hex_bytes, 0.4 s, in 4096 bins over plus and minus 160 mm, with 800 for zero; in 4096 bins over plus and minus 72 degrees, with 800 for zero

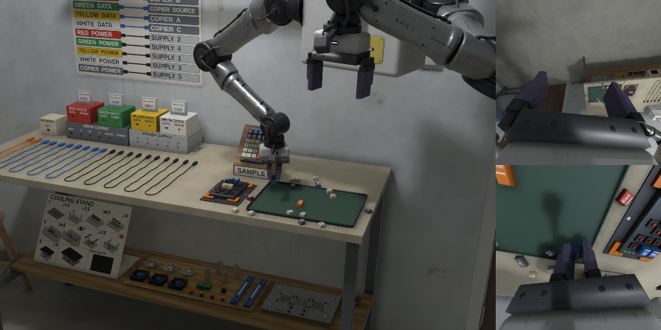R 93 735 1863, 0 100 0, -100 0 -7, 18. L 175 263 1125, 0 100 0, -79 0 62, 94. Base. Camera 800, 0 35 94, 100 -1 0

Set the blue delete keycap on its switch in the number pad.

6C8B1280D801807392DA0800800800800800800000800800800
